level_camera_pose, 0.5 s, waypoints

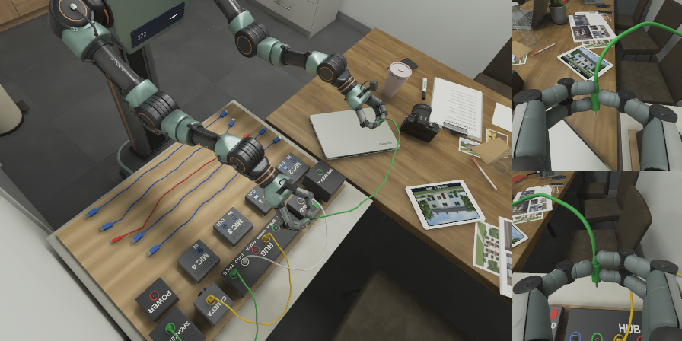R 199 773 339, 72 44 -54, -60 0 -80, 4, tips 0 -12 129, 12 8 129, -12 10 130. L 459 773 682, 72 44 -54, -60 0 -80, 4, tips 0 10 129, 12 -9 130, -12 -12 130. Base. Camera 1006, 7 84 53, 100 -8 0
R550693335572544446440500420004t500500500i500500500m500500500 L615693421572544446440500420004t500500500i500500500m500500500 B500500500

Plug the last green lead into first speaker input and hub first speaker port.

R549692335572543446440500420000t500512493i500492495m500490494 L614692421572543446440500420000t500488492i500508495m500511494 B513504503
